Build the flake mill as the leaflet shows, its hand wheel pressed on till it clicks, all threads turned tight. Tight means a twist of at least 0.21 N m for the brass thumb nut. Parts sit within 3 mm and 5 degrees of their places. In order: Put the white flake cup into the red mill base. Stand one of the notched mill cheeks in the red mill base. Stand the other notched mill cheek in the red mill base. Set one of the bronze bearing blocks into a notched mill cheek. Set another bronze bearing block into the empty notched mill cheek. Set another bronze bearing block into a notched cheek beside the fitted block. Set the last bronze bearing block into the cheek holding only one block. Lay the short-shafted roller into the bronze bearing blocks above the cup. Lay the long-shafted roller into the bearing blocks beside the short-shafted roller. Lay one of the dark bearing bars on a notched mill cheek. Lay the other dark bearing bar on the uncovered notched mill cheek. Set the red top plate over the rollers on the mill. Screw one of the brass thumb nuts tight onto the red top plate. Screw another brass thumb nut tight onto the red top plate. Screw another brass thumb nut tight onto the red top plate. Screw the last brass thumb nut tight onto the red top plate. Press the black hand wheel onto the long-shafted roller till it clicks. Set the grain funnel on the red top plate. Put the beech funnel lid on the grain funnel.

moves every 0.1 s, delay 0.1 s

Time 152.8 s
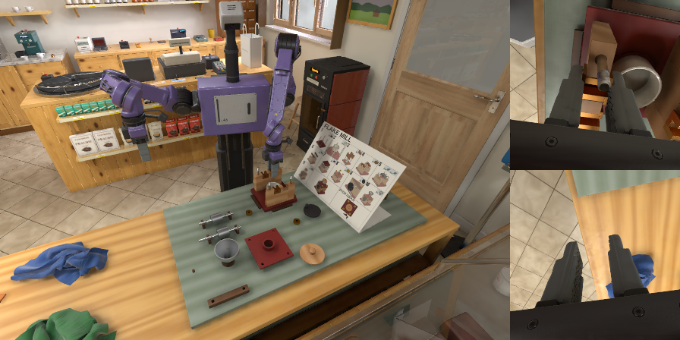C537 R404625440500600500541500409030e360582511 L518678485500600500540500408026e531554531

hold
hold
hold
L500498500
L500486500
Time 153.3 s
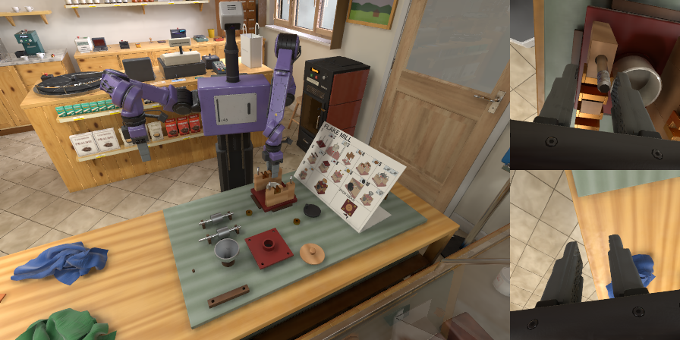C537 R404625440500600500541500409030e360582511 L518678485500600500540500408037e531554531

L500470500499499500500
L501452500499498501500
L502439500498497501505
L505431500498496502500e534484548
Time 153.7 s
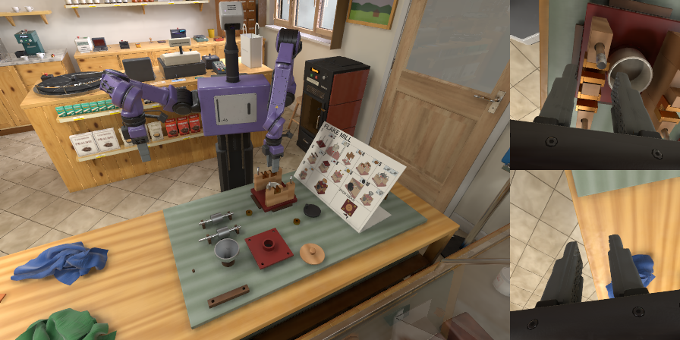C537 R404625440500600500541500409030e360582511 L518668484500600499541499409037e533551537

L508429500498496502500e565494542
L516430498498495502500e590508533
L527435496497495502500e596521526
L544449494497494502500e588531523
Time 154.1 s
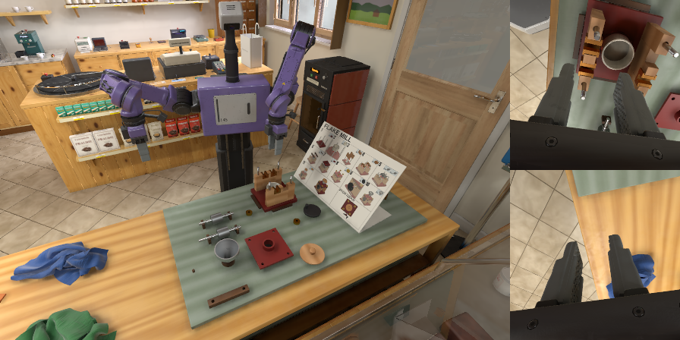C537 R403625440500600500541500409030e360582511 L521645485498600496545498411042e550547551

L558465493497494502500e579538521
L567479493497493502500e571544519
L571488492497493502500e564548519
L573493492497493502500e556551518
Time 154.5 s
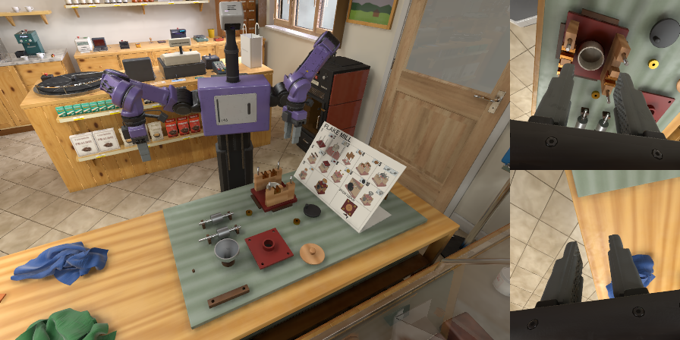C537 R404625440500600500541500409030e360582511 L538633482495600492551496414042e577558558

L574495492497494502500e548553517
L574495493497494502500e541553516
L573495493497493502500e535554513
L573494493497493503500e530554509
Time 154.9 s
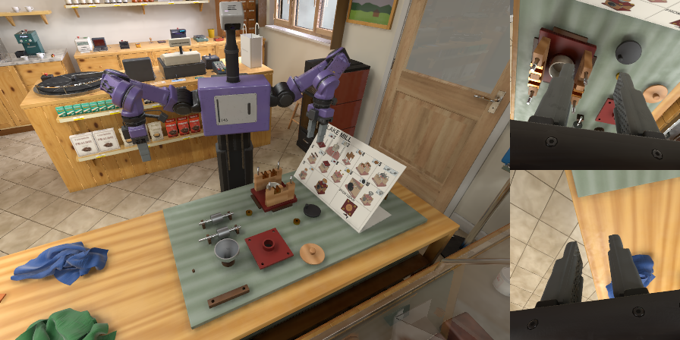C537 R404625440500600500541500409030e360582511 L562630479492599488557494418042e595575564

L573494492497493503500e524551505
L574494492497493503500e518545502
L575495493497493503500e512536499
L575495493497493503500e508527496
